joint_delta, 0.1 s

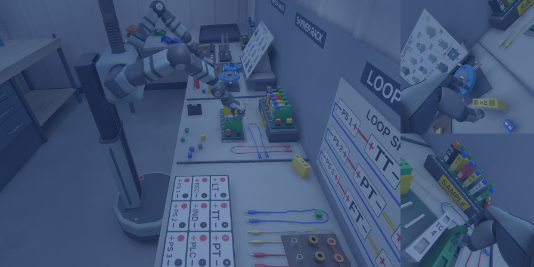R joints 118 17 32 93 33 14 -7, 602 -170 99, 3 3 -100, 99 -14 3, 6, tips 13 26 104, 13 51 105, 6 37 53, -8 36 47. L joints 143 32 -1 111 11 9 -25, 523 340 148, 1 0 -100, -100 -9 -1, 33, tips 12 -8 105, 13 -70 105, 5 -37 62, -8 -34 56. Torso joints 787. Base. Camera 342 -1212 796, 4 80 -59, 99 -10 -7

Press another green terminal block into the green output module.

R480497495492492500496494t505534482i507466480m500500499r500500499 L496497503493501495502500t500500500i500500500m500500500r500500499 T499 B500500500
